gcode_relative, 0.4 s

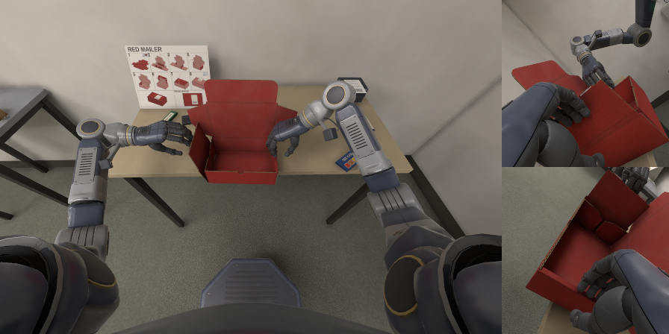R 484 -103 853, -4 2 -100, 7 100 1, 24, tips 15 27 125, 21 67 126, 4 66 125, -13 66 121, -27 69 109. L 485 218 878, 14 -66 -74, -1 75 -66, 51, tips 15 -13 124, 21 -80 125, 4 -80 125, -13 -81 122, -28 -83 109. Base. Head 0 55. Camera 101 0 1319, 57 0 -82, 0 -100 0

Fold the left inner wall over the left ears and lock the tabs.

T1 G91 G1 X0.1 Y-0.3 Z-0.1 A0.0 B0.0 C0.0 S35.2
T2 G91 G1 X-0.9 Y-51.5 Z2.9 A4.1 B3.4 C-2.6 S52.3
